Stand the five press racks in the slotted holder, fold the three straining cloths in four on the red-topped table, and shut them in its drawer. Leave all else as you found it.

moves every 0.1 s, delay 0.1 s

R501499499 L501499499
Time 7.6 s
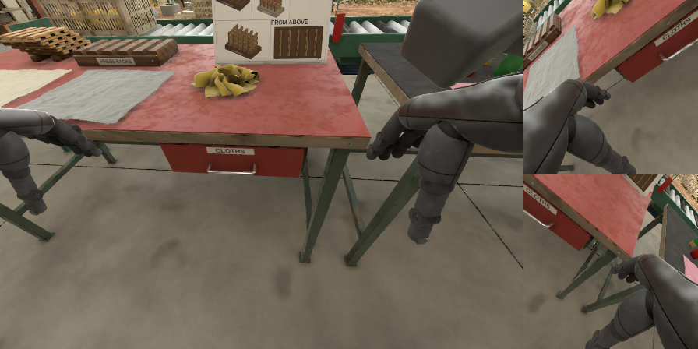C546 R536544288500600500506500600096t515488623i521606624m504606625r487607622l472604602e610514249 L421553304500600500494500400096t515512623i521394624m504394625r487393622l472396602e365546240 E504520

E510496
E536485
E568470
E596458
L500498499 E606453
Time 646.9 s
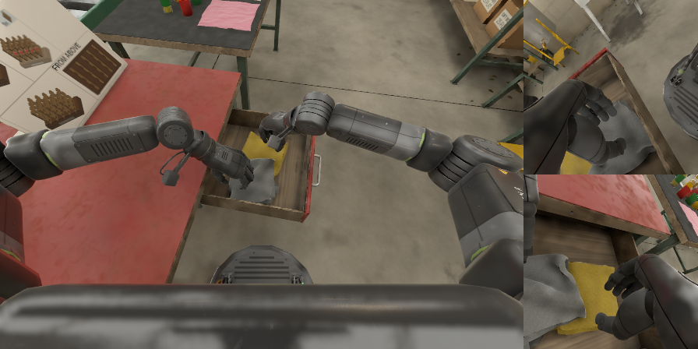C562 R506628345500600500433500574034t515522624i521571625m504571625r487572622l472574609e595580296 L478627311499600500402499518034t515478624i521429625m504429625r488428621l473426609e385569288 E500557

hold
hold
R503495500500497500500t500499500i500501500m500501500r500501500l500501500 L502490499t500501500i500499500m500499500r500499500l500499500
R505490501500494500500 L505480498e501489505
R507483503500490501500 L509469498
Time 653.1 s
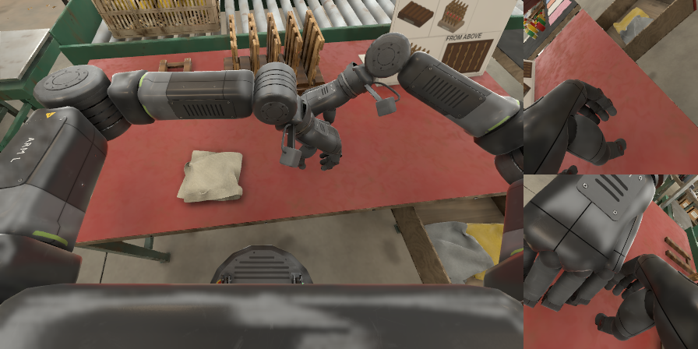C562 R529604336499600500400499498036t515521624i521572625m504572625r487573622l472575609e611565289 L529603311500600499400500498036t515479624i521428625m504428625r488427621l472425609e428559313 E500557

B495505527
B496503519
B498502511
B499501504
hold
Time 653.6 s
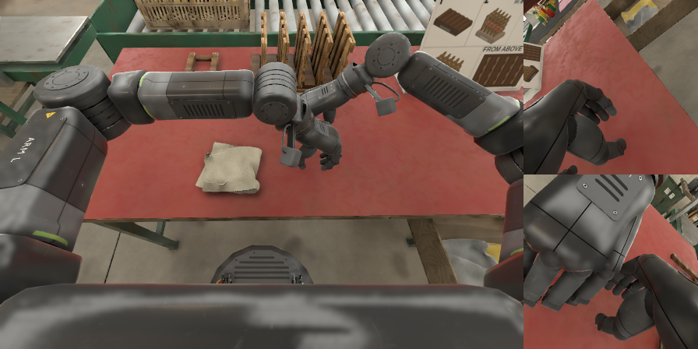C562 R529604336499600500400499498036t515521624i521572625m504572625r487573622l472575609e611565289 L529603311500600499400500498036t515479624i521428625m504428625r488427621l472425609e428559313 E500557

hold
hold
hold
R490499498t500503500i500497500m500497500r500496500l500497500 L489499498t500504500i500496500m500496500r500496500l500496500
R479499498500501500500t500505500i500498500m500499500l500496500 L478499498500501500500
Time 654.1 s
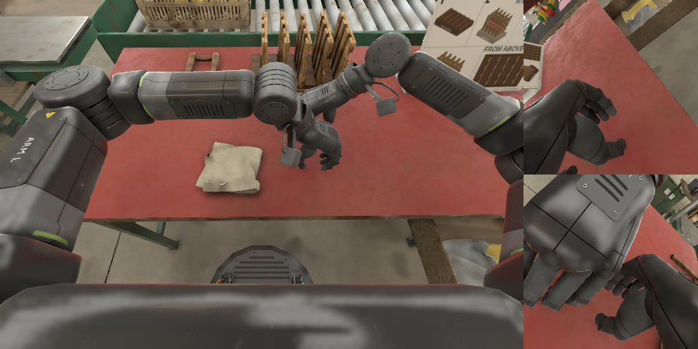C562 R529604336499600500400499498036t515521624i521572625m504572625r487573622l472575609e610565289 L529603311500600499400500498036t515479624i521428625m504428625r488427621l472425609e427559313 E500557

R468499497500502500500t501517496i500491498m500496499 L466500497500502500500
R462499496500503499500t500501500i500499500m501500500 L459500496500503500500
R461500496500503499500t501510498i500494499m500496499 L457500495500503500500
R463501496501503500500t499493502i500502501m500499501 L460501496500503500500
R468502497501503500500t500503500i500498500m500499500 L465502496500503500500
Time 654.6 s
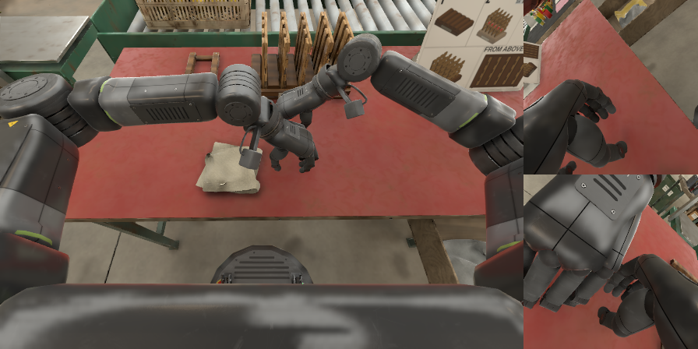C562 R514604335500600500400500502023t516530623i521567625m504569625r487569622l472571609e602566296 L513604310500600500400500501043t515482624i521424625m504424625r488423621l472421609e412560308 E500557

R471502497500503500500t499493502i500503501m500501501e482500512 L469503496500504500500e470499485
R475503497500503500500e484499510 L472503497500504500500
R478505497500503500500 L475504497500503500500
R482511497501503500500t500498500 L479510497500502500500
R485517497500503500500 L482516497500502500500
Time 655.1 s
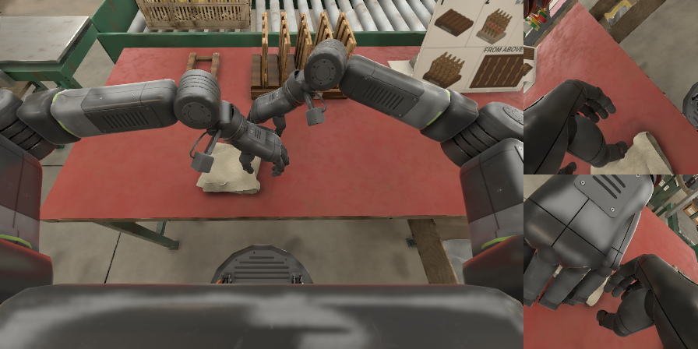C562 R500606334500600500400500507028t515526625i521568625m504569626r487569622l472571609e593567302 L498606309500600500400500507043t515482624i521424625m504424625r488423621l472421609e397560301 E500557

R490518498 L488519498500502500500
R494517499500501500500 L493518499
R498511499 L497512499500501501500
hold
hold
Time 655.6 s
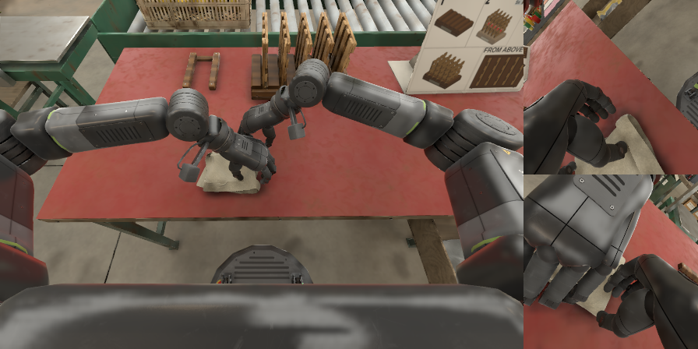C562 R495614333501600500401501510028t515525625i521568626m504569626r487569622l472571609e590572302 L492614308500600500400500510043t515482624i521424625m504424625r488423621l472421609e393564296 E500557

L500499499
hold
R500500499 L500501499
R500503499 L501503500
R500507499 L501507501
R501511499 L501511501
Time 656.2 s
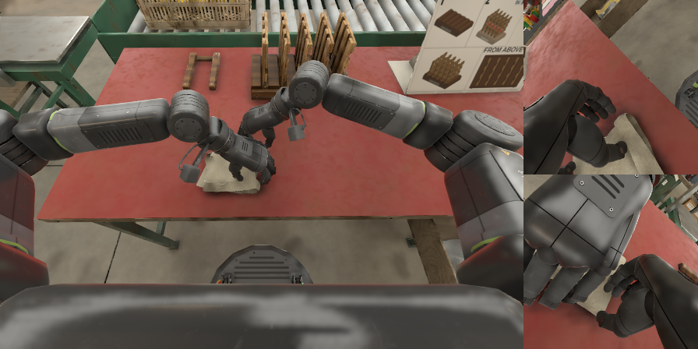C562 R495615333500600500401500510028t515525625i521568626m504569626r487569622l472571609e590572302 L492615308500600500401500510043t515482624i521424625m504424625r488423621l472421609e393565296 E500557

R501511499 L501512501
R500509499 L501509501
R500506499 L500505500
L500502500501500499500
hold
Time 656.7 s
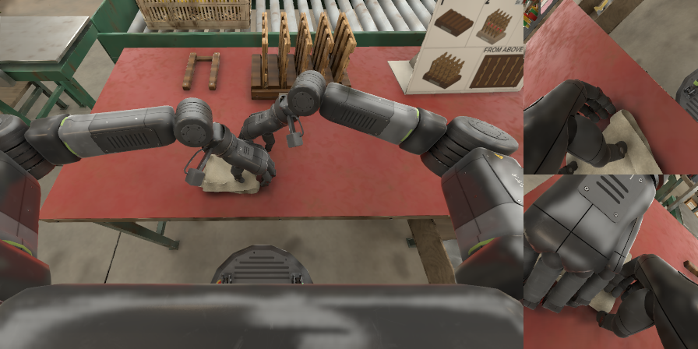C562 R495620333500600500401500510028t515525625i521568626m504569626r487569622l472571609e590575301 L492620309500600500401500510043t515482624i521424625m504424625r488423621l472421609e393567296 E500557

hold
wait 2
R500501499 L500501499
R500502499 L500502499
R500502499 L500503499
R500502499 L501502499
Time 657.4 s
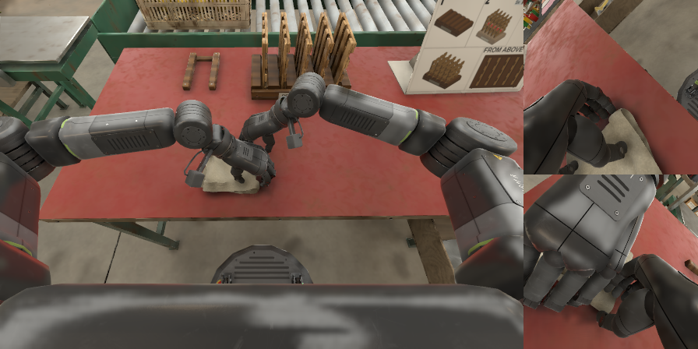C562 R495621333500600500401500510028t515525625i521568626m504569626r487569622l472571609e590575301 L492621309501600501401501510043t515482624i521424625m504424625r488423621l472421609e393568296 E500557

R500502499 L501502499
R501502499 L500502499
R501502499 L500503499
R500502499
hold
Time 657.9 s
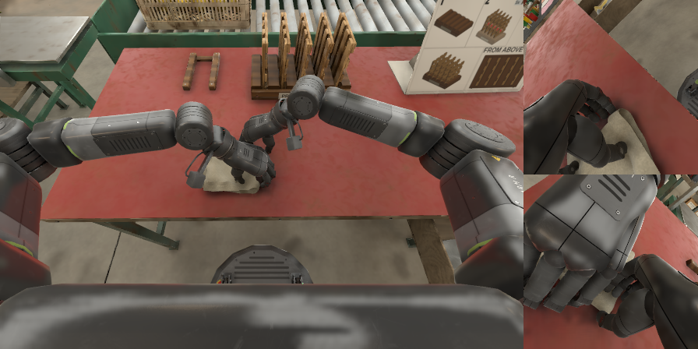C562 R495622333500600500401500510028t515525625i521568626m504569626r487569622l472571609e590576301 L492622309501600501401501510044t515483624i521424625m504424625r488423621l472421609e393568296 E500557

R501502499500500500500
R501502499
Rt500506500i500495500m500495500r500494500l500495500 Lt500494500i500504500m500505500r500505500l500506500
hold
Ri500495500m500495500r500494500l500495500 L500501499i500504500m500505500r500505500l500506500
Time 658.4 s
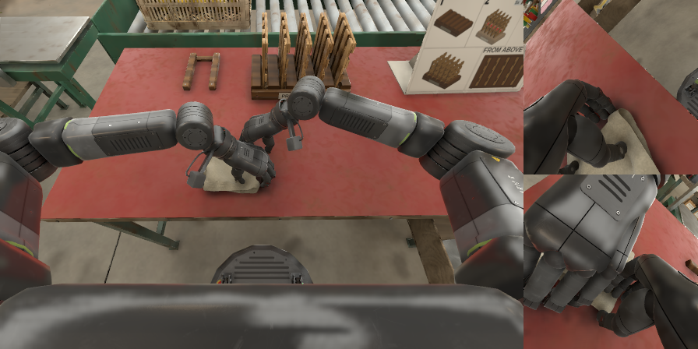C562 R495622333499600500401499510023t515528625i521566625m504566625r487566622l472569610e590576301 L492622309500600501401500510041t515482624i521426625m504426625r488426622l472424609e393568296 E500557

Rt500505500i500495500m500495500r500494500l500494500 Lt500495500i500504500m500505500r500505500l500506500
Rt500505500i500495500m500495500r500494500l500494500 Lm500505500r500505500l500505500
Rt500505500i500494500m500495500r500494500l500494500 Lt500496500i500504500m500505500r500505500l500505500
Rt500506500i500494500m500494500r500494500l500494500 Lt500495500i500504500m500505500r500505500l500505500
Rt500507499i500493499m500494499r500494500l500494500 Lm500505500r500505500l500505500
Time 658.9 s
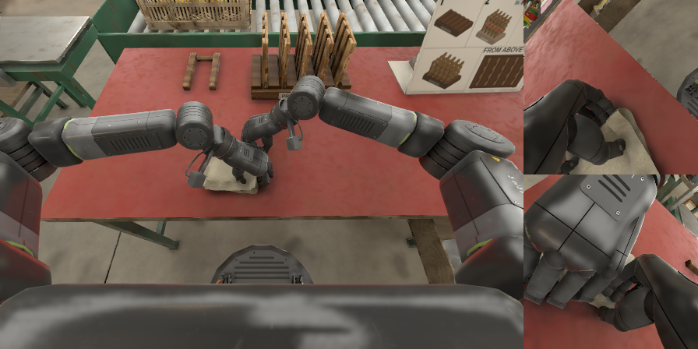C562 R495622333499600500401499510012t515533625i521560626m504560626r487557622l472560610e590576301 L492622309500600501401500510030t514478624i521432625m504434625r488433621l472433609e393568296 E500557

Rt500508499i500492499m500494499r500494499l500494500 L500502499t501494500i500504500m500505500r500505500l500505500
Rt500509499i500493499m500493499r500494499l500494500 Lt501494500m500505500r500505500l500505500
Rt500503499i500497499r500495500l500494500 Lt501494500i500504501m500505500r500505500l500505500
Ri500499499m500494500 Lt500493500i500504501m500505500r500505500l500505500
R501502499t500507498i499496499m500498499 Lt500493500i500505500m500506500r500505500l501505500
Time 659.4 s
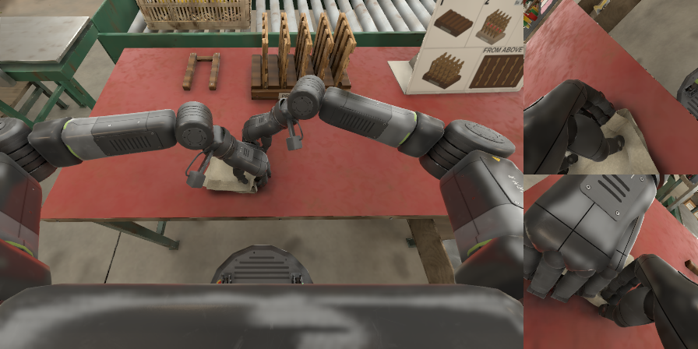C562 R495622333499600500401499510005t515535626i521556626m504554626r487548622l472551610e590576301 L492622309500600501401500510019t515473625i521437626m504441626r488441622l472441609e393568296 E500557

Rt502524492i499488496m501495497 L501501499t500495499i500507499m500506499r500505500l501505500
Rt504540481i498479491m501491494 Lt501498499i500508499m500507499r500505500l500505500
Rt507547472i498474487m501487493 Lm500506499r500505500l500504500
Li500506500m500505500r500505500l500505500
L500502498i500506500m500505500r500505500
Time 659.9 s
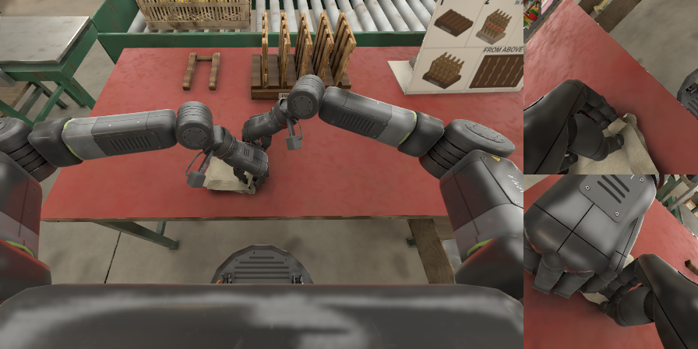C562 R495622333500600500401500510000t515540625i522555626m504553626r487547622l472549610e590576301 L492622309501600501401501510010t515472625i521444626m504449626r488449622l472448609e393568296 E500557

Rt507545472i497473486 Li500506500
Li500508498
L499502499t502479494i499511495m501506496
R502502499 Lt504463485i498519491m501511494
Lt507453476i497524487m502514492
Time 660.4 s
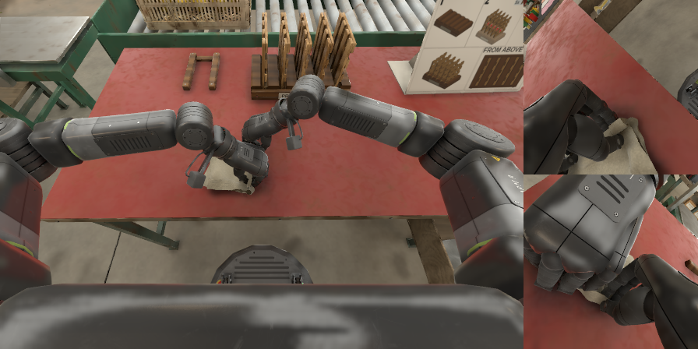C562 R495622333500600500401500510000t516540625i522555626m504553626r487547622l472549610e589576301 L492622309501600501401501510003t514469624i521450625m504452626r488453622l472451609e393569296 E500557

hold
R501502499 Lt507457476i497525487
Lt507456476i496527486
L499503498
Lt507456475
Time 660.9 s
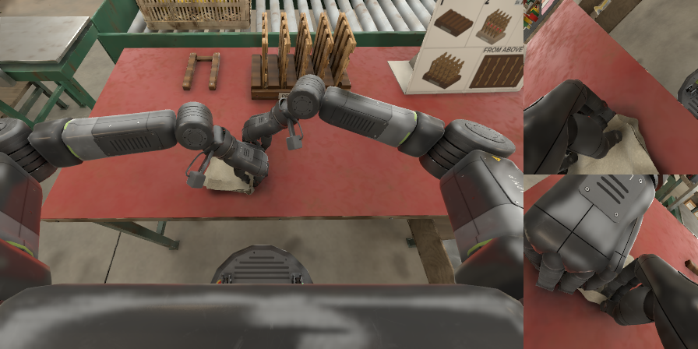C562 R495622333500600500401500510000t516541624i522555626m504553626r487547622l472549610e590576301 L492622309501600501401501510001t514466624i521449626m503451626r488453622l472451609e393569296 E500557

L499502498i496527485
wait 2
R500497499 L498497499
R499491499 L497491499499500501500
R497483499 L495483499
R495476499m501486492 L495477499
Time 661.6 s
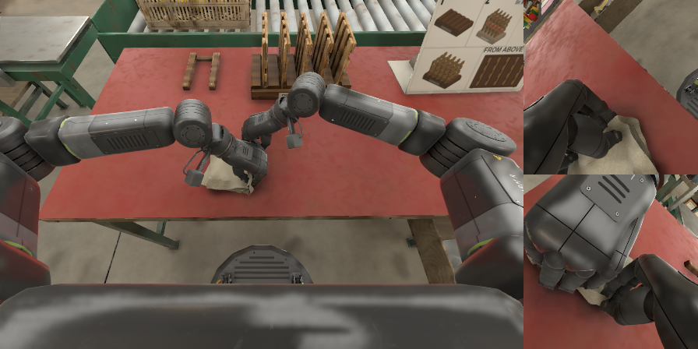C562 R495620333500600500401500510000t516542624i522556626m504552625r487547622l472549610e589575301 L491620309500600500401500510000t514466624i522450626m503451627r488452622l472451609e393568295 E500557

R494474499i496472486m501488493 L494474499
R494474499 L495474499
R496479499t506543473i496471486m503491496 L496478500500500501500
R498484499 L497484500
R499492499m502490495 L498492500
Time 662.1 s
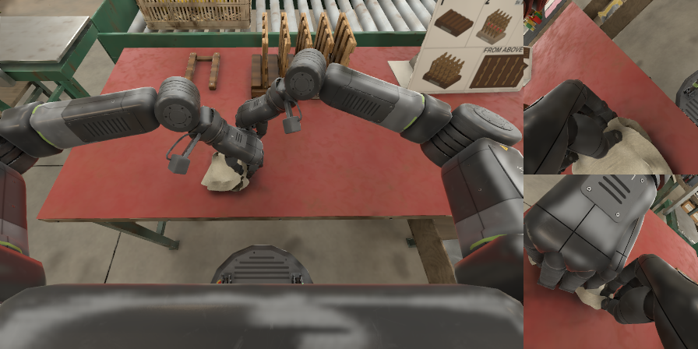C562 R492608333500600500401500510000t516544624i522557627m504550624r487547622l472549610e588570304 L489608309499600500401499510000t514466624i522450626m503451627r488452622l472451609e391562295 E500557

Ri496469485 L500496499
Rm501488493
Ri496467484m503489494
hold
Rt504540474
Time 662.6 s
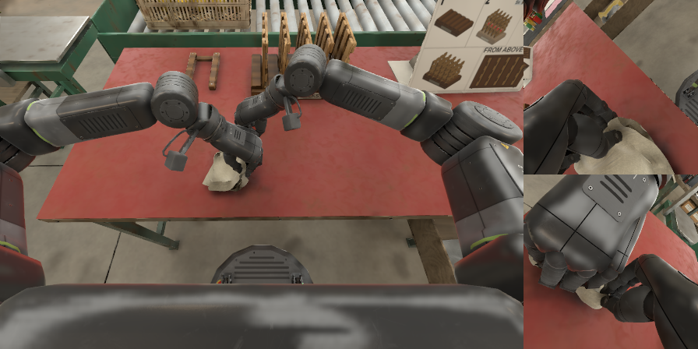C562 R492607333500600500401500510000t519546623i524559628m508551626r487547622l472549610e587569304 L488607309499600500401499510000t514466624i522450626m503451627r488453622l472451609e390561295 E500557

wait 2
R498495500 L497496500
R494490500 L494491501500501500500
R489484502500501500500 L489485502
R487482503 L487482503500501500500
R487480504500502500500 L486480505500501500500
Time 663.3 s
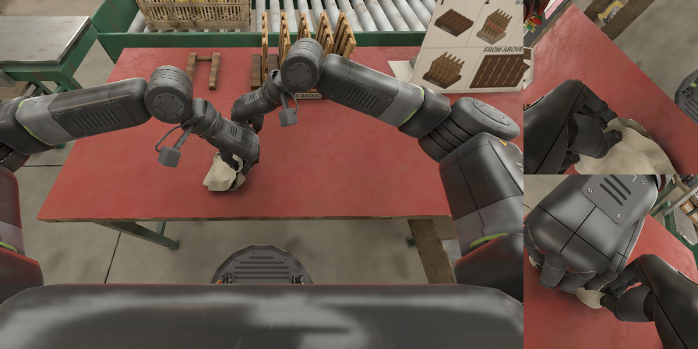C562 R489604334500600500401500511000t519547624i524559628m508552626r487547622l472549610e585568306 L486604310499600500401499511000t514466624i522450626m503451627r488453622l472451609e389560294 E500557

R487480505 L486480505500502500500
R488480506501502500500 L487480506500502500500
R489480507 L488481507
R489480508500501500500 L490481508500501500500e496489498
R490481509500501500500e488487506 L490481509500501500500
